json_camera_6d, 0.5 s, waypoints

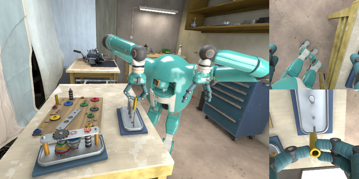R 4 53 729, -7 93 36, 98 0 19, 8, tips 0 -14 130, 12 10 131, -12 12 131. L 321 50 731, -7 93 36, -95 4 -29, 126, tips 0 75 145, 12 -74 147, -12 -74 147. Base. Camera 503, 7 -93 -36
{"right": {"position": [0.004, 0.053, 0.729], "rotation": [-0.174, -0.363, 0.915, 0.982, 0.004, 0.188], "gripper": 0.008, "thumb": [0.000, -0.014, 0.130], "index": [0.012, 0.010, 0.131], "middle": [-0.012, 0.012, 0.131]}, "left": {"position": [0.321, 0.050, 0.731], "rotation": [0.290, 0.360, -0.887, -0.955, 0.045, -0.294], "gripper": 0.126, "thumb": [0.000, 0.075, 0.145], "index": [0.012, -0.074, 0.147], "middle": [-0.012, -0.074, 0.147]}, "base": [0.000, 0.000, 0.000]}

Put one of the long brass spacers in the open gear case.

{"right": {"position": [0.011, 0.053, 0.725], "rotation": [-0.192, -0.355, 0.915, 0.979, -0.002, 0.205], "gripper": 0.000, "thumb": [0.000, -0.007, 0.125], "index": [0.012, 0.005, 0.127], "middle": [-0.012, 0.004, 0.126]}, "left": {"position": [0.321, 0.050, 0.731], "rotation": [0.291, 0.360, -0.887, -0.954, 0.044, -0.295], "gripper": 0.126, "thumb": [0.000, 0.075, 0.145], "index": [0.012, -0.074, 0.147], "middle": [-0.012, -0.074, 0.147]}, "base": [0.000, 0.000, 0.000]}
